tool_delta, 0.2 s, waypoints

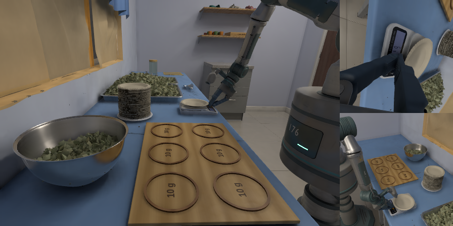R 238 307 1021, -58 80 -16, -81 -59 1, 0. Base. Camera 342, 1 33 94, 100 -3 0

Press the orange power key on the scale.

R503504478500500500500 B500499500
